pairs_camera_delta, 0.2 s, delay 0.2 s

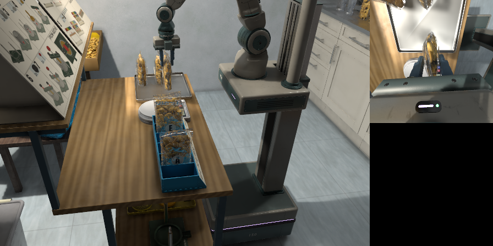R -81 -272 1452, -1 83 56, 97 -13 22, 35. Base. Camera 747, 1 -84 -55

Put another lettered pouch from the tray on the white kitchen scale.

position x=-23 y=+53 z=-81 rotation rx=-0.3 ry=-2.9 rz=-2.1 grip=-3 | base forward=+0 left=+0 turn_left=+0.0
